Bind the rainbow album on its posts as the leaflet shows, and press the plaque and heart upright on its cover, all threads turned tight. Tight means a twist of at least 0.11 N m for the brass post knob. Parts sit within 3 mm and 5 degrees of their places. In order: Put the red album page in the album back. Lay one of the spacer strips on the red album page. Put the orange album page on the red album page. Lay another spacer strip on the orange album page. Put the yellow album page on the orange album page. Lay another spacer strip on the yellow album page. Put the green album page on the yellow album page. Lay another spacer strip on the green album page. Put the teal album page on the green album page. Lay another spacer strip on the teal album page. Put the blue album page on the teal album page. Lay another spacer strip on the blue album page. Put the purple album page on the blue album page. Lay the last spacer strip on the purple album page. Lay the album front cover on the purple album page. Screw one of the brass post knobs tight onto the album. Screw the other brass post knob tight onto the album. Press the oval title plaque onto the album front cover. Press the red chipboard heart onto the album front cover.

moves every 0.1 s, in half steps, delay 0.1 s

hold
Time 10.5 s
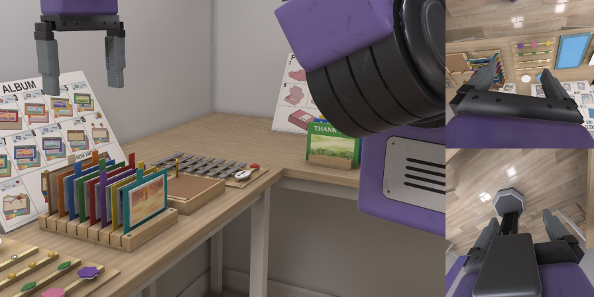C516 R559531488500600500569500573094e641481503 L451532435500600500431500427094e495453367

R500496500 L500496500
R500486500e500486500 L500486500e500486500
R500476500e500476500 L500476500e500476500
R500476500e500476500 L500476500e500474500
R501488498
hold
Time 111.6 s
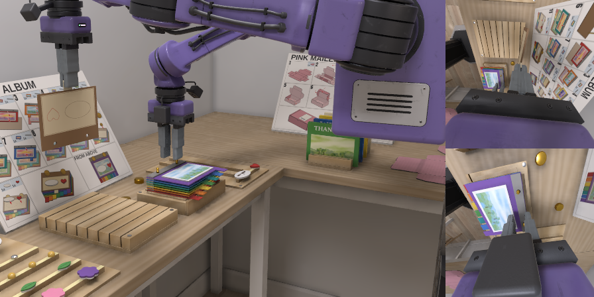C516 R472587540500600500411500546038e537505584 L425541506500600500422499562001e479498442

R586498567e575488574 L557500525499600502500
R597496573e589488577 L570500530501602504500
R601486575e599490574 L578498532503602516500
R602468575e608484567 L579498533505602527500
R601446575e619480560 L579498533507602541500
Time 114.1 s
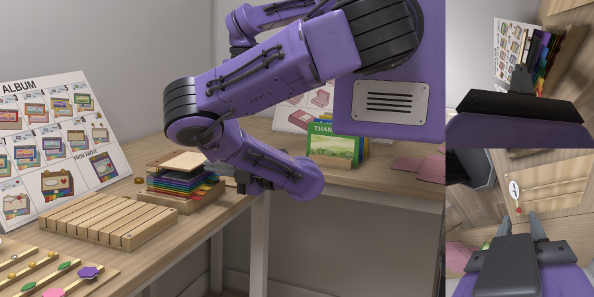C516 R513568572500600500411500545040e585498611 L492587525411500546500600500001e489543449

hold
L498502499
hold
hold
L502500505
L504500508
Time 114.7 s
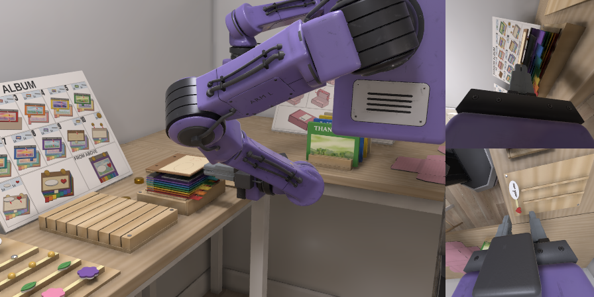C516 R513568572500600500411500545040e585498611 L492589524411500546500600500001e489543451

L505500508
L504500506
hold
hold
hold
L497500497500506500500
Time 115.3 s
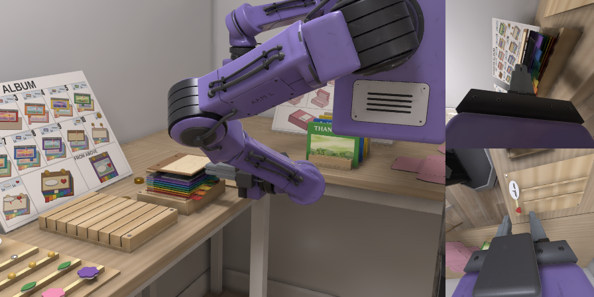C516 R513568572500600500411500545040e585498611 L492589526411500545500600500001e490544452

L495502492500508500500
L495506492500508500500
L497508497e497488508
L500510500e503494514
R500500500 L502512501e505496515
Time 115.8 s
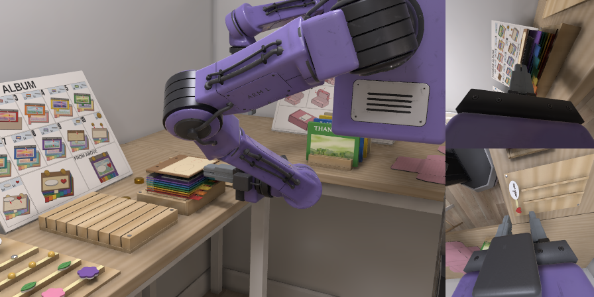C516 R513568572500600500411500545040e585498611 L492590525413501549501600500001e489541452

L500512500
L500510500
L500508500
L500506500
L500504500
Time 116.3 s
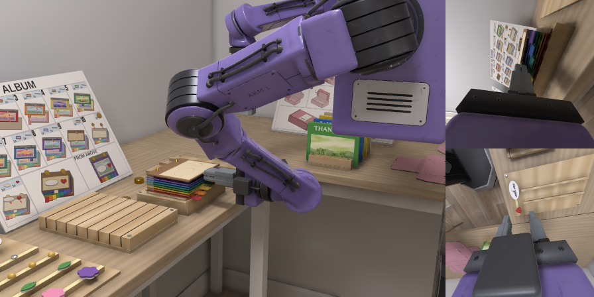C516 R513568572500600500411500546040e585498611 L492592525413501549501600500001e490540454

L501502498500500500511
hold
L499500497
hold
hold
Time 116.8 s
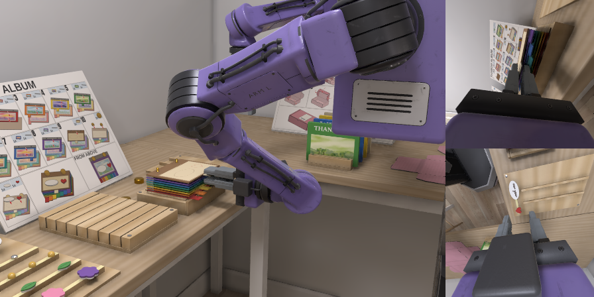C516 R513568572500600500411500545040e585498611 L492593525413501549501600500012e490541454

hold
L503500499
L513500494
L524500487
L526498486
L521496489
L511486493501500498500
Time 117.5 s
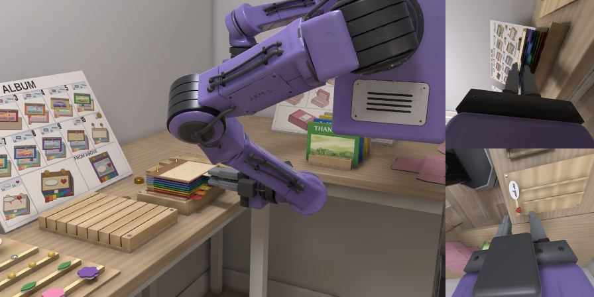C516 R513568572500600500411500545040e585498611 L495593523413501549501600500012e490543453

L505476498498500495500
L501460498493500485500
L500450500487500472503
L498442495485498458500e459422479
L495438490489496449500e456416463
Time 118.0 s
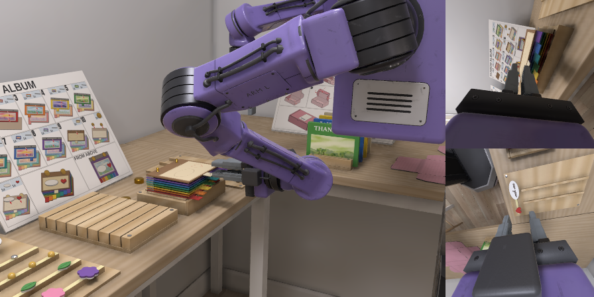C516 R513568572500600500411500545040e585498611 L496587522413510549509600496015e487538451

L488436481506490436500e459424438
L480434472525480426500e462436412
L471434457541464417500e469454387
L464434447548452413500e479466371
L458438440550440414500e488472368
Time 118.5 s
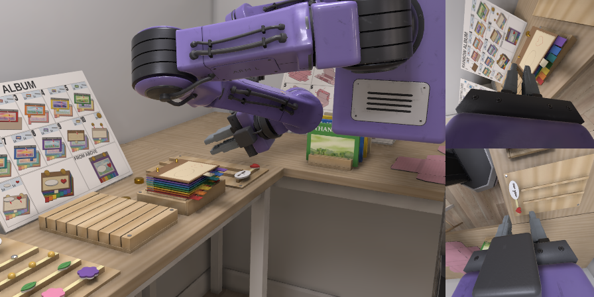C516 R513568572500600500411500545040e585498611 L493573518424548544555583507015e478522437

L455444437547434417500e501478375
L454460434540426419500e509482388
L454474432535420421500e515484401
L454490432528414423500e517482419
L456500433523410425500e518482432
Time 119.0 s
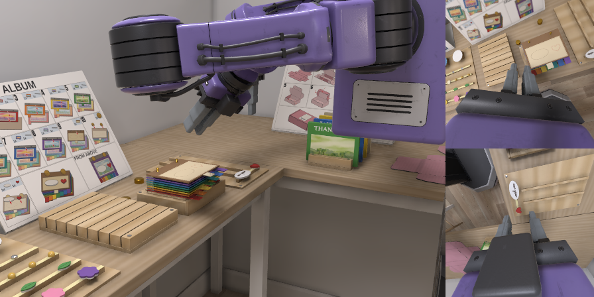C516 R513568572500600500411500545040e585498611 L484562504445578532574526562015e478517410

L457506431513406428500e516482444
L459506432507404432500e514476456
L460506434499400438500e508474471
L462504441493398442500e503472486
L466502452492398452500e498474499
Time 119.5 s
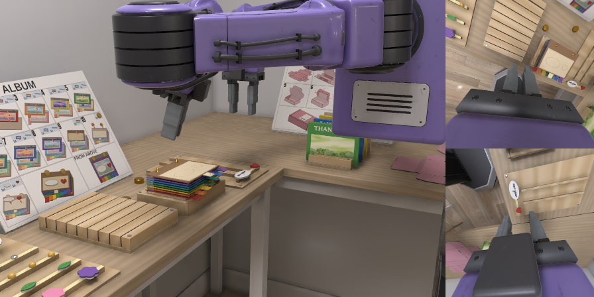C516 R513568572500600500411500545040e585498611 L475562489477596514517490598015e482513398

Re500494500 L470502466491398465500e498474506
L475502480495398479500e497478508
L479500493496398488500e497476509
L485498499498404495500e497478509
L489500502497412497500
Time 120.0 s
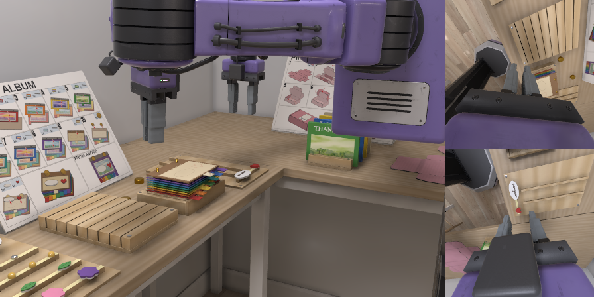C516 R512568572500600500411500546040e585497611 L468563482498600501441498581015e482507398

L495500502499436497500
L497502501499460497500
L499500502500482500500
hold
hold
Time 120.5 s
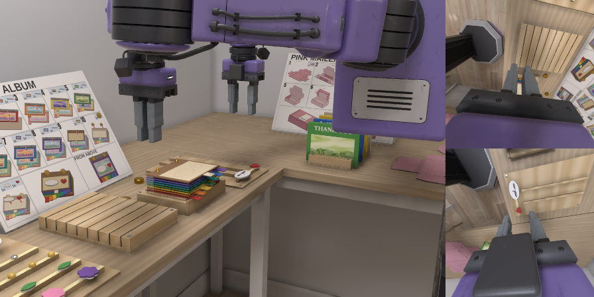C516 R513568572500600500411500545040e585497611 L467563482500600500411500546015e481504400

L500498500500500500500
hold
hold
L495506509500486500525
L488516521500470500500
L477530547500442500500
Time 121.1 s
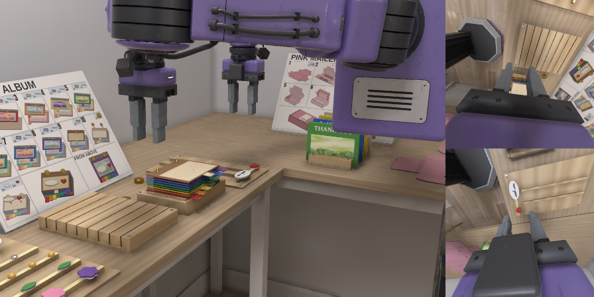C516 R513568572500600500411500545040e585497611 L466563483500600500409500542040e481504400

L468542571500420500500e479504575
L458550593500400500500e478506603
L450554608499392502500e482512619
L446556614501386503500e490512628
L445556616501386503500e500518636
